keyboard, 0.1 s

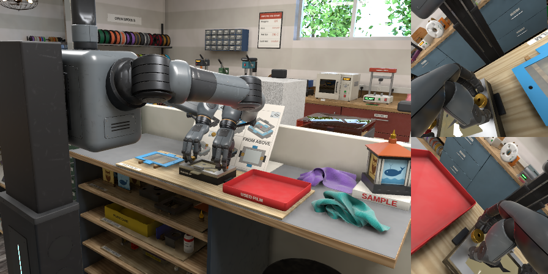R 81 405 1209, -1 100 0, -39 0 -92, 38, tips 17 20 123, 26 74 124, 6 75 124, -13 40 66. L -45 407 1302, 0 100 0, 45 0 89, 37, tips 17 -20 123, 26 -74 125, 6 -74 124, -13 -40 66. Base. Camera 473, 1 24 97, 100 -2 0

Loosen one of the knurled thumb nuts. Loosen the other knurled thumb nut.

R> e12 L> e12
